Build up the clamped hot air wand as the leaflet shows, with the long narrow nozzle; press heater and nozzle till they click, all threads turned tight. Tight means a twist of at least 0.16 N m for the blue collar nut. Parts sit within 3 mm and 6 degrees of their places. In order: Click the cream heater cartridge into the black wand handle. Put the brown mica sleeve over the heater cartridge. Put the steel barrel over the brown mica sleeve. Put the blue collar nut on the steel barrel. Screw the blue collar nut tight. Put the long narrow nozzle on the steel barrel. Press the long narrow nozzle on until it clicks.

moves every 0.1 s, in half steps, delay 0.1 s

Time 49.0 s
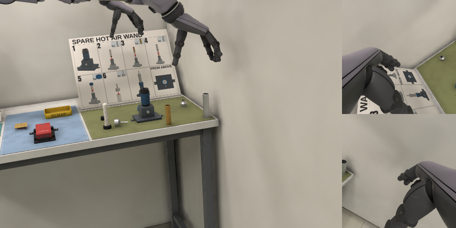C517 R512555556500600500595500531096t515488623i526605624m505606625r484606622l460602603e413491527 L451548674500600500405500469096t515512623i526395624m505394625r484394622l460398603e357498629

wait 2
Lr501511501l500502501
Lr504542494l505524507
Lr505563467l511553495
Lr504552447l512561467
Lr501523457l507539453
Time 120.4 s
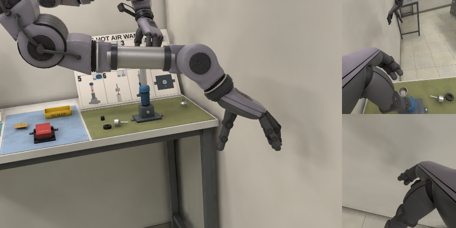C517 R535589474500600500600500505096t515488623i526605624m505606625r484606622l460602603e432525472 L469562618471594481440497580048t515485625i523421626m505422625r489460566l473462559e393503631

Lt500523499i502479499m500530463
Lt500522497i502481497m500523458
Lm500512472
Lm500504488
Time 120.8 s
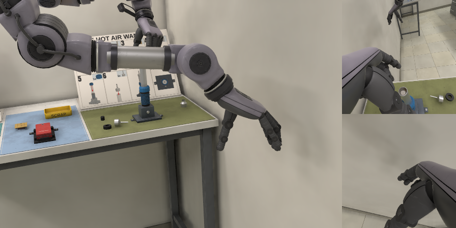C517 R535589474500600500600500505096t515488623i526605624m505606625r484606622l460602603e432525472 L469562618471594481440497580067t515508624i526398625m505455585r489460566l473462559e393503631

Li500499500m500501493
Lt500501500
hold
hold
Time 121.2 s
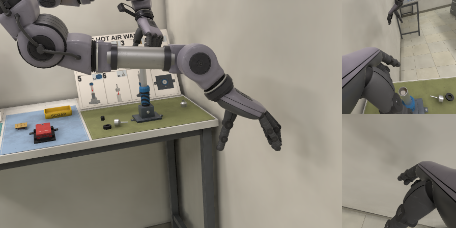C517 R535589474500600500600500505096t515488623i526605624m505606625r484606622l460602603e432525472 L469562618471594481440497580071t515513623i526396625m505456575r489460566l473462559e393503631

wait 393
L492486497504494500500t500494502i500501501
L485476491508484501500t500490502i499505501
L479482489520464507500t500487502i499508501
L477494486531442510500t500488500i499509500
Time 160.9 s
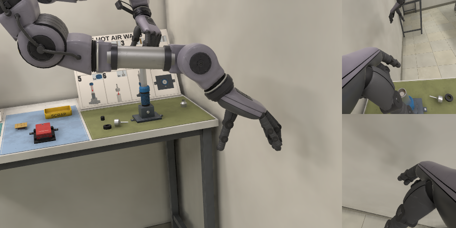C517 R535589474500600500600500505096t515488623i526605624m505606625r484606622l460602603e432525472 L467559618471594483435494576066t515508624i526398625m505456574r489460566l473462559e389498635

L472502478535432510500t500491500i499510500
L470504474537428508500t500492499i499510499
L470508472536430506500t500491500i499510500
L470510474536432506500t500490500i499511500
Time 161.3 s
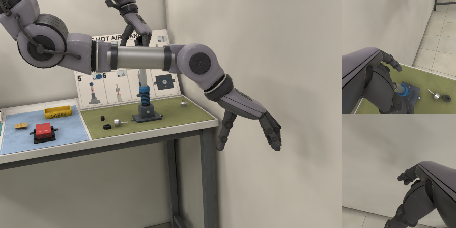C517 R535589475500600500600500505096t515488623i526605624m505606625r484606622l460602603e432525472 L461559614469595493410473535046t515494625i524411626m505456574r489460566l473462559e377486640

L470514476537432508500t500489500i499511500
L473514480535436508500t500491500i499511500
L473518480535436510500t501495499i500507499m500500499r500500499l500500499
L468524478537434512500t500504500i500501500m500501500r500501500l500500501
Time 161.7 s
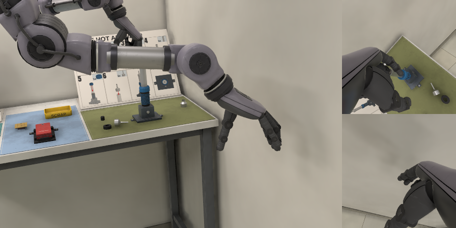C517 R535589474500600500600500505096t515488623i526605624m505606625r484606622l460602603e432525472 L455561610467594502408468480027t515482625i523424626m505456574r489460566l473462559e367516613

L464530472539428513500t500503500i500501500m500501500r500500501l500500501
L462534471539424515500t500498500m500500501r500500501l500500501
L464538470541424515500t500490499i499508499m500499499r500499499l500500499
L466542472543426515500t501478496i498519495m500500497r500500497l500500497
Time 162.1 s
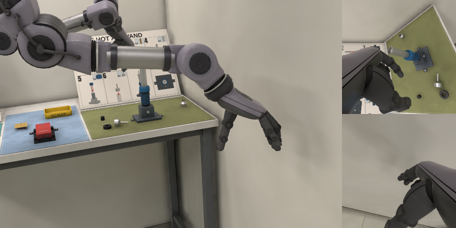C517 R535589474500600500600500505096t515488623i526605624m505606625r484606622l460602603e432525472 L447567605457590506436474428026t515483624i523427625m505457574r489460567l473462560e374534571

L466546472543424515500t500499500i500499500m500499500r500500499l500500499
L474546476539426513500m500500501r500500501l500500501
L483546481537430512500
L491550489529446508500r500500501
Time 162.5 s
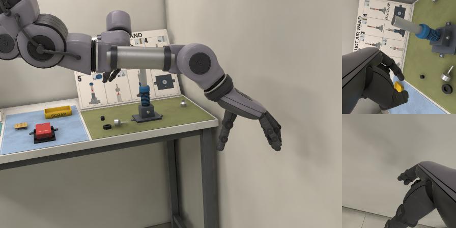C517 R535589474500600500600500505096t515488623i526605624m505606625r484606622l460602603e432525472 L440576600446584505487498401015t515474624i522432625m505456574r489460565l473462559e383535556

L501556492516470505500
L514566501506486504500t500501500
L528570506
L537568512
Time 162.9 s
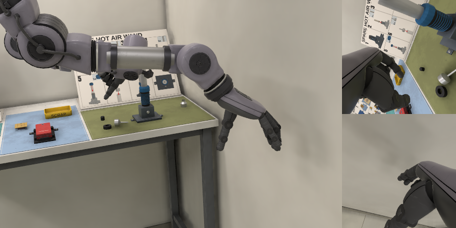C517 R535589474500600500600500505096t515488623i526605624m505606625r484606622l460602603e432525472 L440589598441581502514513402021t515479624i523428625m505456574r489460566l473462560e394535557

L537568512
L533560508
L526548506
L514528505
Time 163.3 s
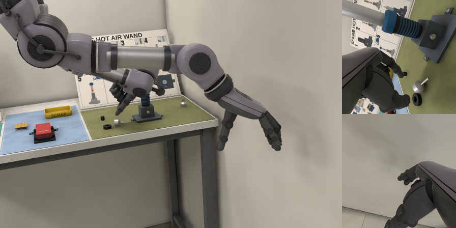C517 R535589474500600500600500505096t515488623i526605624m505606625r484606622l460602603e432525472 L447603600441581502515513402022t515479624i523428625m505456574r489460566l473462560e406534560

hold
hold
hold
L492512499500504500500
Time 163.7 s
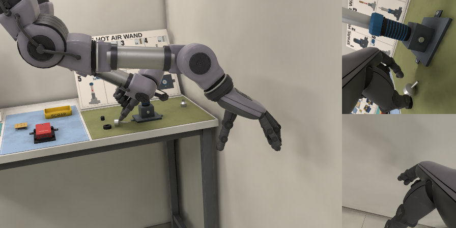C517 R535589474500600500600500505096t515488623i526605624m505606625r484606622l460602603e432525472 L449606601441581502514512402022t515479624i523428625m505456574r489460566l473462560e410533561

L482524499500508500500
L476526500
L482520501
L492512501
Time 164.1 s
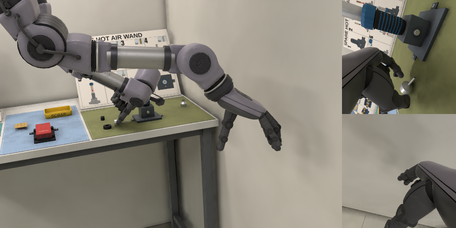C517 R535589474500600500600500505096t515488623i526605624m505606625r484606622l460602603e432525472 L446610601441581504511512401022t515479624i523428625m505456574r489460566l473462560e407534560

hold
hold
hold
L500504502502498500500t500499500
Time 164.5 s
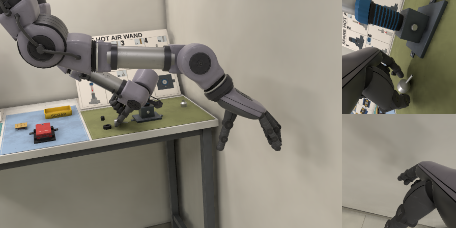C517 R535589474500600500600500505096t515488623i526605624m505606625r484606622l460602603e432525472 L445612601441581504511512401022t515479624i523428625m505456574r489460566l473462560e407534560

L498506502t500495500i500504500
L498504502500498500500
Lt500496500
Lt500496500i500504500
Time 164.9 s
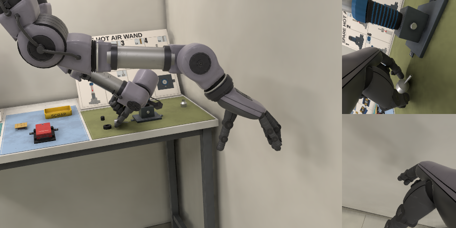C517 R535589474500600500600500505096t515488623i526605624m505606625r484606622l460602603e432525472 L444613601441581503512513402016t515475624i522431625m505456574r489460566l473462560e408534560

hold
Lt500497500i500504500
Lt500496500i500504500
L500496500t500501500i500499500
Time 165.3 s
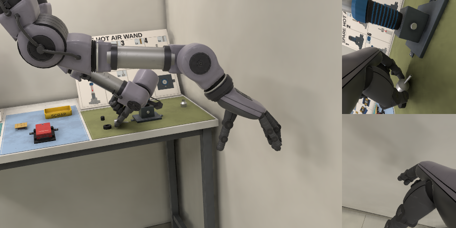C517 R535589474500600500600500505096t515488623i526605624m505606625r484606622l460602603e432525472 L444613601441581503512513402012t515472624i522435625m505456574r489460566l473462560e408534561

L500488500t501492498i500508498m500500499r500500499l500500499
L500472500t502482495i499517494m500500497r500500497l500500497
L500452500t502475491i498524490
L500438500m500500497r500500497
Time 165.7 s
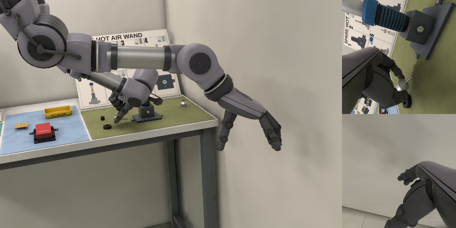C517 R535589474500600500600500505096t515488623i526605624m505606625r484606622l460602603e432525472 L444608602442581503512513402008t514470624i522436625m505456572r489460564l473462558e406534560

L500428500t504476491i498524490m500500497r500500497l500500498
L500424500t507477492m500500497l500500498
L500428502500500500500m500500497r500500497l500500498
L506428506499500492500m500500497r500499497l500500498
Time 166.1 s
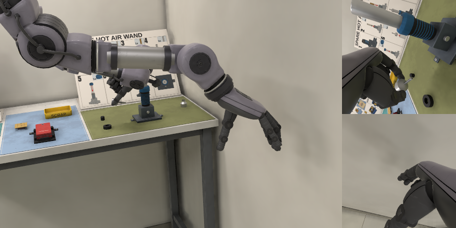C517 R535589474500600500600500505096t515488623i526605624m505606625r484606622l460602603e432525472 L445593602442581503512513402007t512469623i522437625m505456569r489460561l473462555e399535560

L511432509501500480500
L515430517501498456500m500500497r500499497l500499498
L520426523500498434500
L522430527499500426500
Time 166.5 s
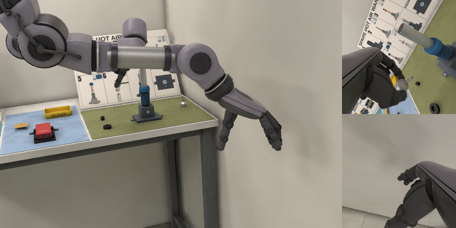C517 R535589474500600500600500505096t515488623i526605624m505606625r484606622l460602603e432525472 L448578604464593503516509402007t513469624i522437625m505456565r488459557l473462553e392535560

L526436530499500420500t507477491m500499498r500499499l500499498
L526446532501498420500
L528456530500498418500
L530468530500500416500
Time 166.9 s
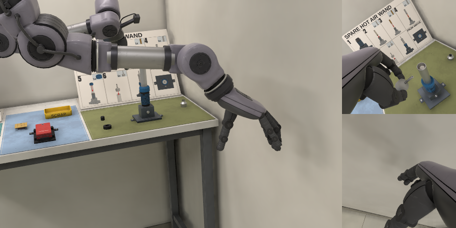C517 R535589474500600500600500505096t515488623i526605624m505606625r484606622l460602603e432525472 L456565611522597503518498402008t514469624i522437625m505455563r488458556l472461551e374534568

L528480530498500418500
L522492525499498424500
L517504519499500432500
L515520513499502456500
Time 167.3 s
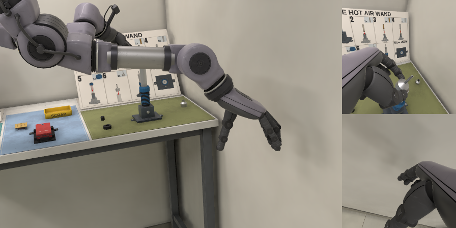C517 R535589474500600500600500505096t515488623i526605624m505606625r484606622l460602603e432525472 L464560616572569502515488402008t514469623i522436625m505455563r488458556l472461551e354526580

L513528511499502478500
L509520507499500492500
hold
hold
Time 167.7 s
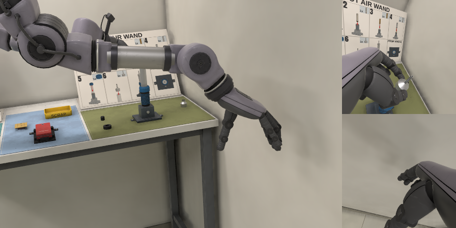C517 R535589474500600500600500505096t515488623i526605624m505606625r484606622l460602603e432525472 L467563618582557501512485402008t514469623i522436625m505455563r488458556l472461551e351523584

hold
L502506500494500494500
L502512500489500489500
L500514500491500491500
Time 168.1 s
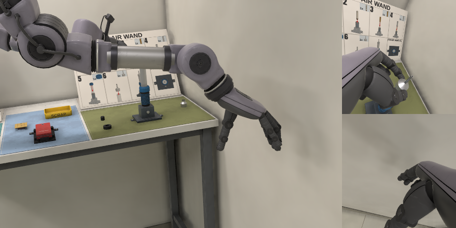C517 R535589474500600500600500505096t515488623i526605624m505606625r484606622l460602603e432525472 L467564618584554500511481402008t514469623i522436625m505455563r488458556l472461551e351523585

L500512500
L500512500
L500512500
hold
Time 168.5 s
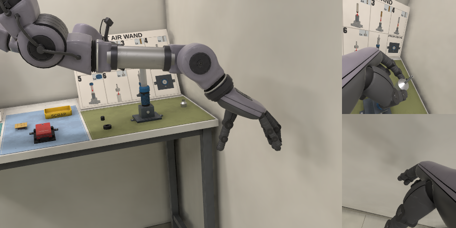C517 R535589474500600500600500505096t515488623i526605624m505606625r484606622l460602603e432525472 L467567618585552498511479403008t514469623i522436625m505455563r488458556l472461551e350523585

L500502500t507477492r500499500l500499500
hold
hold
L500502500
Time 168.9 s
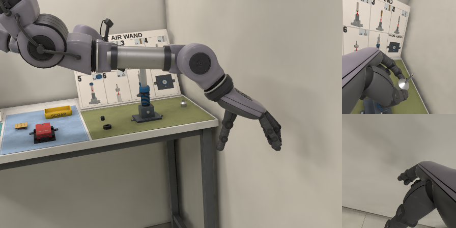C517 R535589474500600500600500505096t515488623i526605624m505606625r484606622l460602603e432525472 L467567618585552498511479403008t516469624i522436625m505455563r488457556l472460551e351523585

L500504498
L500506498
L498508500
L498510500
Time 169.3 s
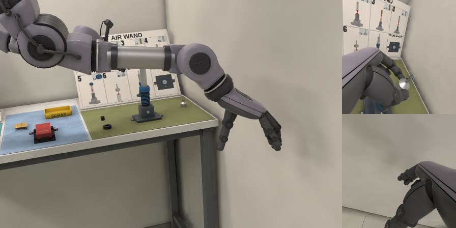C517 R535589474500600500600500505096t515488623i526605624m505606625r484606622l460602603e432525472 L467568618585552498511479403009t517469624i522437625m505455563r488457556l472460551e351523585

L498510500t503476492
hold
L500502498
L500500498
